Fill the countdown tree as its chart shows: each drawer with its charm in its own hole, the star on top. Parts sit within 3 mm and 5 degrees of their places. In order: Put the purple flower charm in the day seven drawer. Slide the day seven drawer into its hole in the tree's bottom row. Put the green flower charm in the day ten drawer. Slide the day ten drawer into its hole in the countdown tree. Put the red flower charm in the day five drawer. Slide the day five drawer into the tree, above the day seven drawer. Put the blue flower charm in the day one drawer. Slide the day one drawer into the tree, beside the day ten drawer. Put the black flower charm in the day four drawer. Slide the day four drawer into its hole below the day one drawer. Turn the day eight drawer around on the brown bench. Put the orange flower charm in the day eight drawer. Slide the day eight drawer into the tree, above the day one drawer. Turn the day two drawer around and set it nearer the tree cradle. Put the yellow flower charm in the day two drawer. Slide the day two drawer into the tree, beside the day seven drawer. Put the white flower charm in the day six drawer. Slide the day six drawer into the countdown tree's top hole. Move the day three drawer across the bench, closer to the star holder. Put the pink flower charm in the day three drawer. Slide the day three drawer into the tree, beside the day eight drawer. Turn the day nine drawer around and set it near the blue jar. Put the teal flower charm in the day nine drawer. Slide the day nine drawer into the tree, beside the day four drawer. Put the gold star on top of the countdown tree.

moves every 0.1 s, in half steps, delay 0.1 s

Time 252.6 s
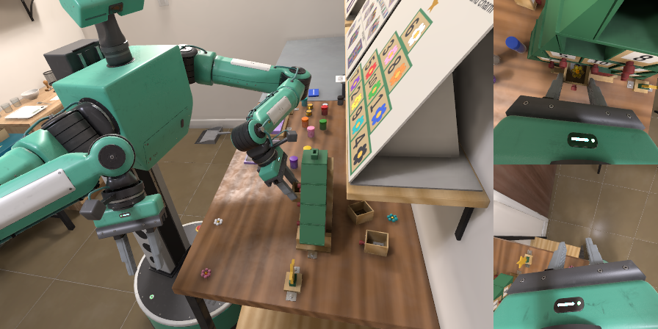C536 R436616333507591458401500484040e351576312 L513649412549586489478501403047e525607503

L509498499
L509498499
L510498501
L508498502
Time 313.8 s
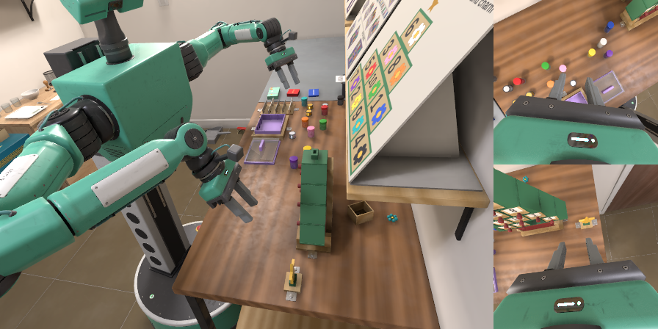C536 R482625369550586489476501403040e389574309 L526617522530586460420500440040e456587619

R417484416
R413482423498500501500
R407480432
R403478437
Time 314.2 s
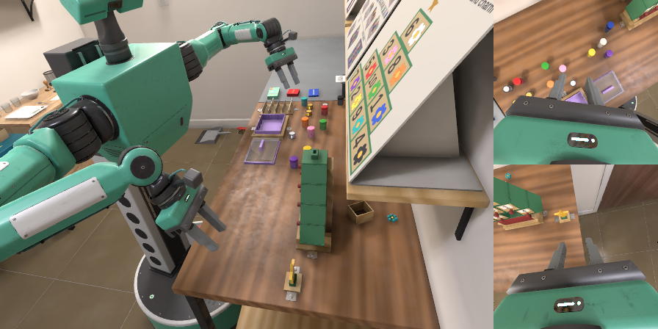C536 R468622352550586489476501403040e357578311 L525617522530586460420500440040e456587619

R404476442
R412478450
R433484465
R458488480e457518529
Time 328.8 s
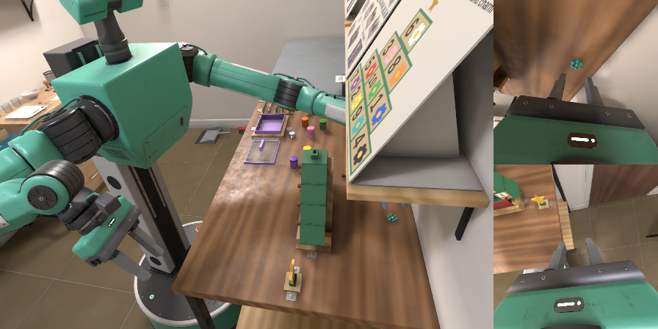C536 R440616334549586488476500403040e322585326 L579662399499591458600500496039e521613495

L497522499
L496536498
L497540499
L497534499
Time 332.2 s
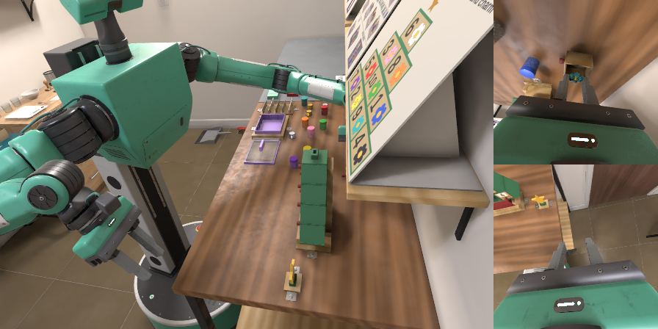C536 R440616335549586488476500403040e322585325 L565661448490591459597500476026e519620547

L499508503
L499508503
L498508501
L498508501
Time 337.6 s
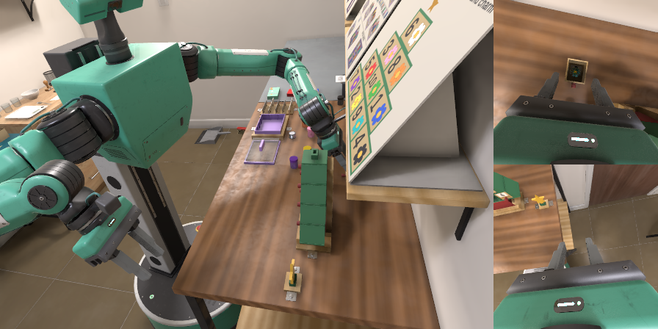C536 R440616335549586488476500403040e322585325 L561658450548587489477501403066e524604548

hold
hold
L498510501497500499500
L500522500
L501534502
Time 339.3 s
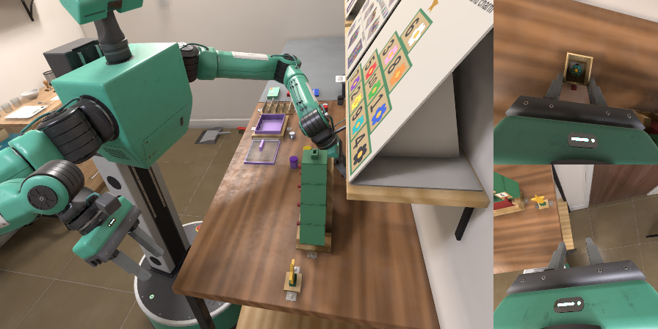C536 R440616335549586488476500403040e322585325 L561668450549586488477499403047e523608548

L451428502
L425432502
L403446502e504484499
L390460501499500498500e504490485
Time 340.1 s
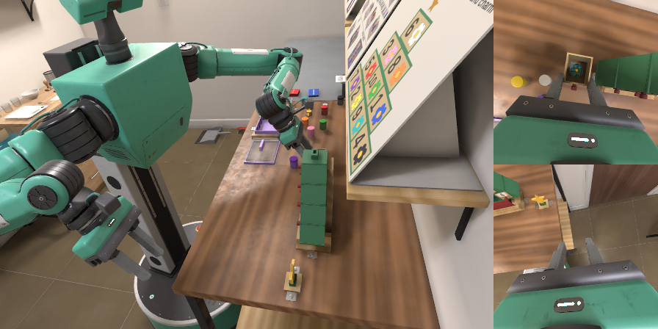C536 R440616335549586488476500403040e322585325 L527647449550586487477499403047e525603545

L389490473e511500408
L395496457499500498500e516464384
L404500439501500497500e514430359
L424506418e500422349
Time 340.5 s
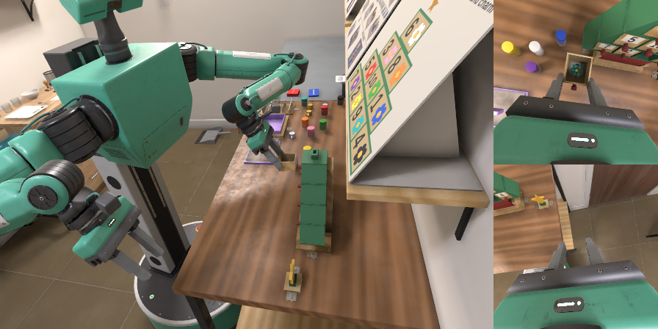C536 R440616335549586488476500403040e322585325 L504645442551585487477499403047e528601525

L449510405499500498500e486428360
L478514395498500497500e476458381
L503514392498502497500e472490408
L527514400497502495500e478500435
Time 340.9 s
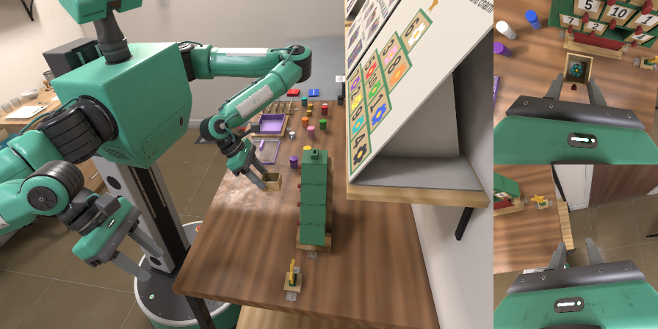C536 R440616334549586488476500403040e322585325 L492647421554584488478500403047e526587495

L545512415497502492500
L546504443498502494500
L537498473498502497500
L522496493
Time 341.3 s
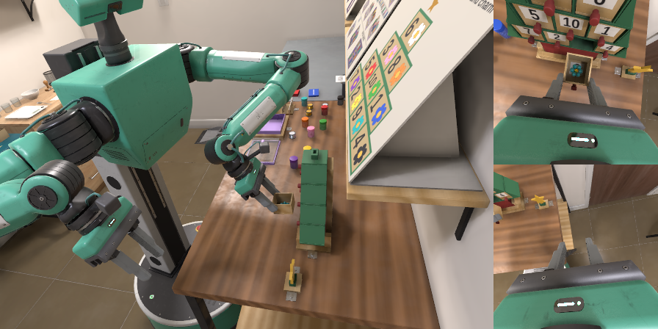C536 R440616334549586488476500403040e323586325 L500650402557581487477501403047e522587484

hold
hold
hold
hold
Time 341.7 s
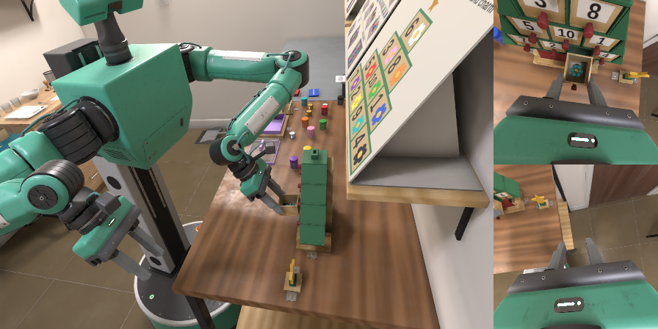C536 R440616335549586488476500403040e322586325 L503650401557581486476500403047e522587484

hold
hold
L501500502
L504500502
L506498501501500502500
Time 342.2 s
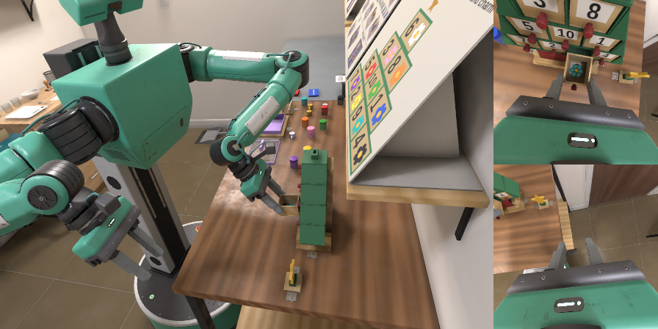C536 R440616334549586488476500403040e322586325 L503650401557581486476500403047e522588484

L507498500
L507500500
L507500500
L507500500
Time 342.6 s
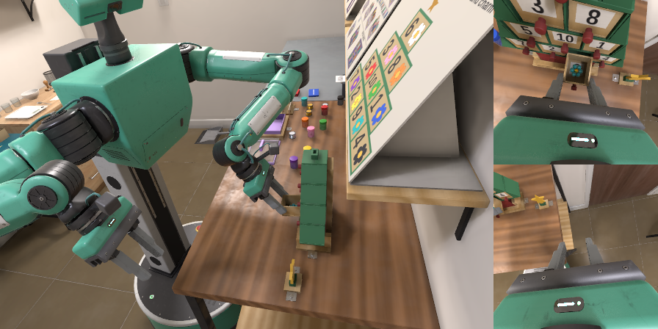C536 R440616334549586488476500403040e322586325 L505650401556581487476500403047e523588485

L507500500
L507500500501500504500
L507496500501500509500
L508496502501498509500
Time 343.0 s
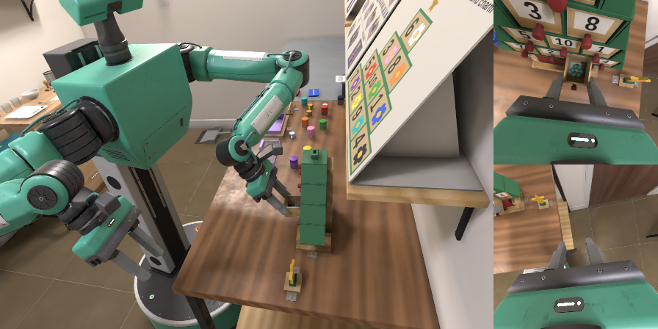C536 R440616334549586488476500403040e322586325 L506650400555583487476500403047e523588486

L507496503501500509500
L506496501501500509500e502494506
L507496500503500508500
L507496500502500506500
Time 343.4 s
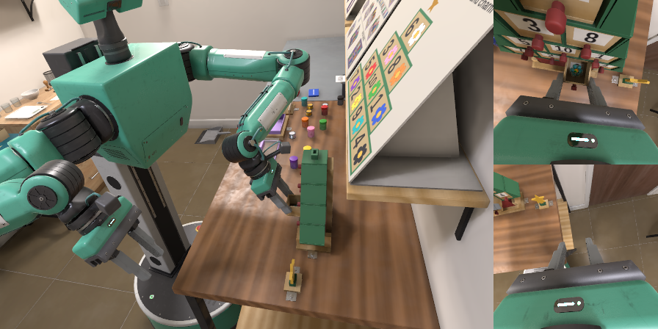C536 R440615334549586488476500403040e322585325 L508649400549586488477500403047e523587488

L507498500
L510498501500500500500
L510498501
L509498499
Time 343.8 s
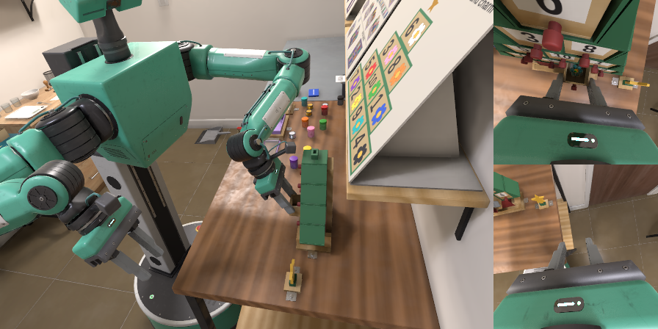C536 R440616334549586488476500403040e322584326 L510649399547587489477500403047e524587488

L509498499
L509498499
L510498501
L508498502
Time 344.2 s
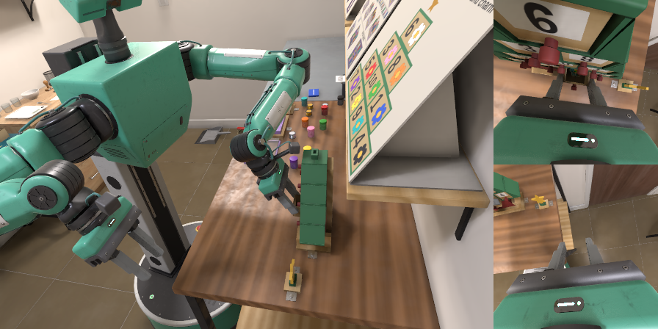C536 R440616334549586488476500403040e322584325 L512649399547587489477500403047e524587489

L507498500500500500510
L506498501
hold
hold
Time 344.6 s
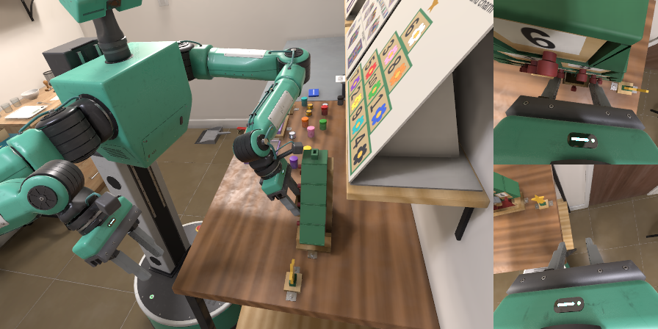C536 R440616334549586488476500403040e322584326 L514649398547587489477500403057e524587489

hold
L495500503
L491500504
L489500505
L489500505
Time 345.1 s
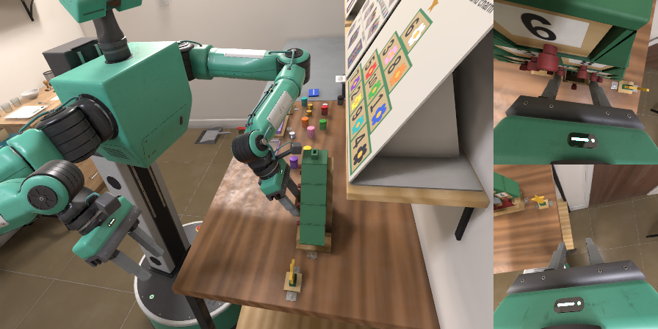C536 R440616334549586488476500403040e322584326 L513650399547587489477500403057e524587489

L489500505
L489500505
L489500505
L489500505
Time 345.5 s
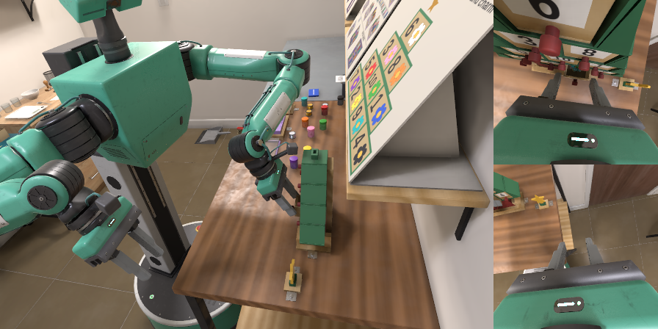C536 R440616334549586488476500403040e322584326 L511650399547587489477500403057e524588488

L489500505
L491502504
L493500504
hold
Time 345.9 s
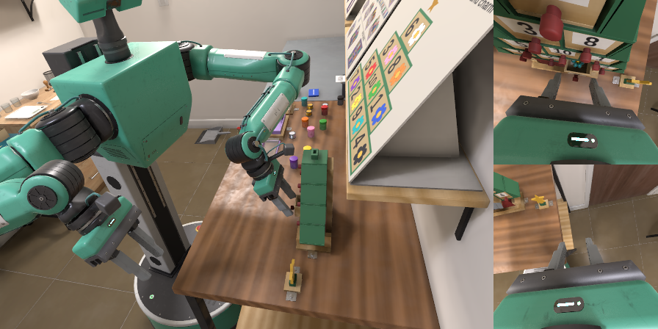C536 R440616334549586488476500403040e322584326 L509651400547587489477500403057e523588488

hold
L501498502500500500469
hold
L498498501
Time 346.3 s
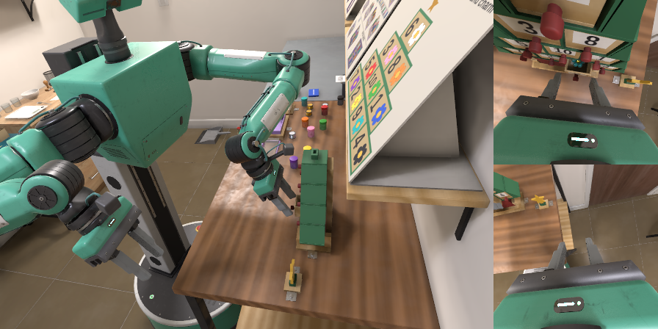C536 R440616334549586488476500403040e322584325 L509650400547587489477500403047e523588488

hold
L499498503
L504498502
L508498502
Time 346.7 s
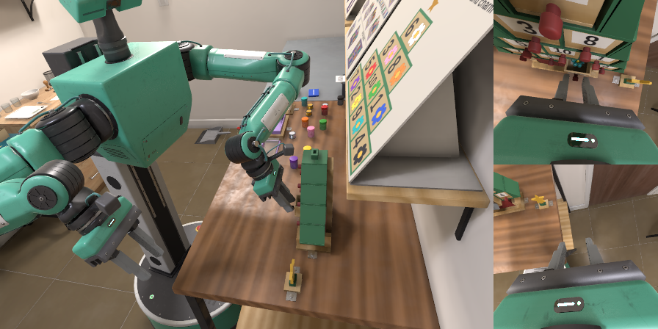C536 R440616334549586488476500403040e322584325 L509650400547587489477500403026e523588488

L510498501
L509498499e501492497
L509498499
L509498499
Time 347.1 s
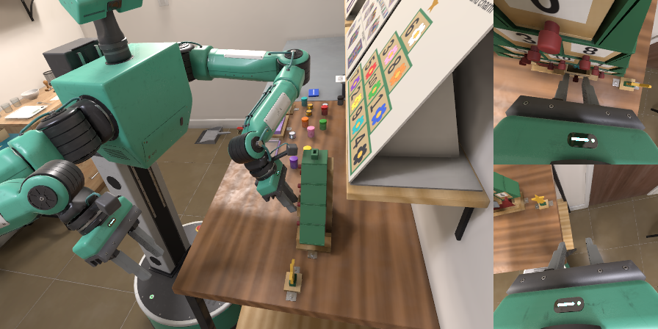C536 R440616335549586488476500403040e322585325 L511651399548587489477500403026e524588488

L510498501
L510498501
L510498501
L510498501
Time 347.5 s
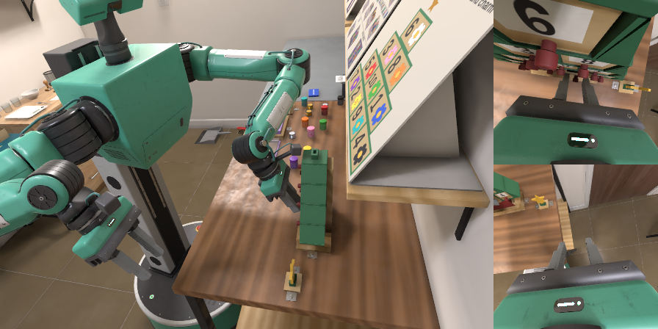C536 R440616335549586488476500403040e322586325 L513650398547587489477500403026e524587489

L510498501
L507498500
L506498501
hold
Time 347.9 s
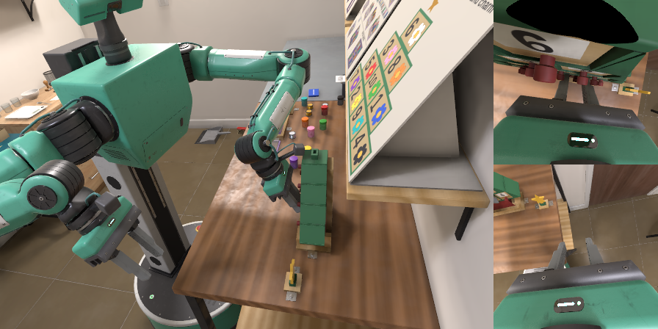C536 R440616335549586488476500403040e322586325 L515650398547587489477500403026e524587489

hold
L489498505
L472498509
L464498507498508501500
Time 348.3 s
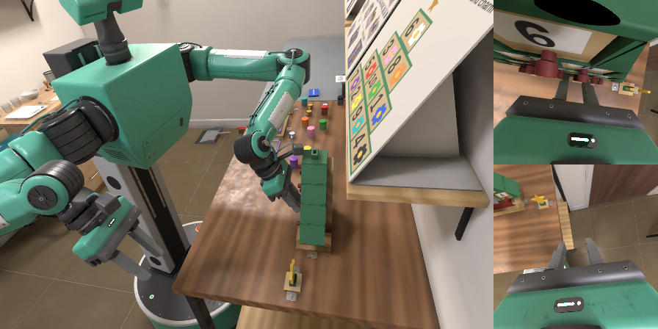C536 R440616334549586488476500403040e322586325 L513650399547587489477500403026e524588489

L464496500499520503500
L462496479503538505500e497492492
L458498456504552507500e496490486
L456498441506560508500e492492477
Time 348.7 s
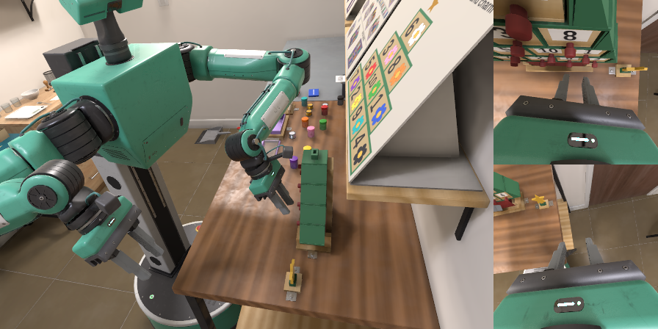C536 R440615335549586488476500403040e322585325 L505650395542589480457500410026e524587489

L455498436506566508500
L464496442507566507500
L475498447507566507500
L489496447509566506500
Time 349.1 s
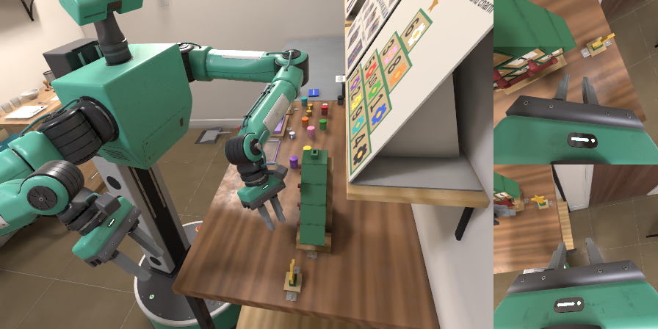C536 R440616334549586488476500403040e322586325 L497650383526592470423501436026e522586483

L500494445509566503500
L511492437509566503500
L522494432508566502500e471506445
L529498435509560499500
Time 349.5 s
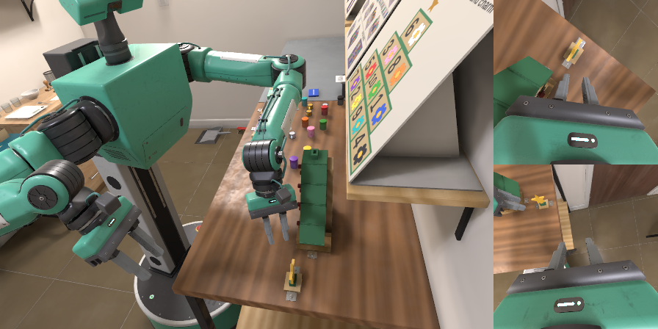C536 R440616334549586488476500403040e322586325 L498649368503595469401499487026e519587477

L527502443508552497500
L519510461506538498500
L513514479502520499500
L506508494499508498500
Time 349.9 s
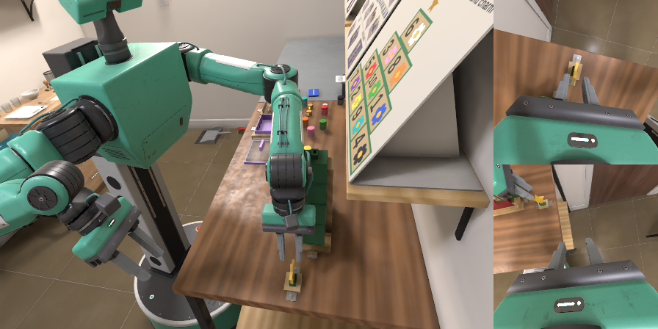C536 R440616334549586488476500403040e322585325 L503651357493597475402499521026e511590464

L501500502
hold
hold
hold
Le497478492
